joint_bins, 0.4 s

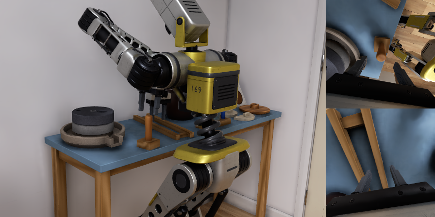R joints 86 45 -102 116 -98 77 -97, 379 -155 62, 0 2 -100, 19 98 2, 52. L joints 124 9 -110 131 -68 66 20, 232 37 159, 0 13 -99, -100 -3 0, 76. Torso joints 336. Base. Camera -882 1024 527, 70 -67 -23, -69 -72 2

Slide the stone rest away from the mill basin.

120 124 123 123 118 123 129 97 128 128 128 128 128 128 128 176 128 128 128 128
